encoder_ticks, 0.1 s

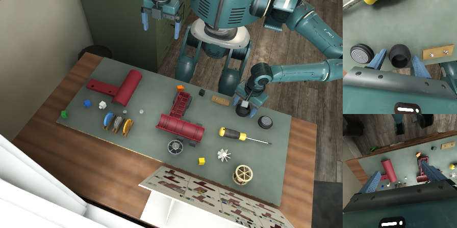R joints 121 51 -89 127 -59 98 -102, 307 -173 264, 0 0 -100, 0 100 0, 110. L joints 80 58 -93 126 -102 84 -136, 355 211 34, 0 1 -100, -43 -90 -1, 71. Torso joints 345. Base. Camera 973 99 839, -51 -16 -85, -36 93 3
3424,2632,1041,3491,1377,3167,889,110,2957,2705,991,3481,893,3007,497,71,345,0,0,2048

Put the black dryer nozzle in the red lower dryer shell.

3424,2632,1041,3491,1377,3167,889,110,2946,2705,985,3478,878,2997,496,71,345,0,0,2048
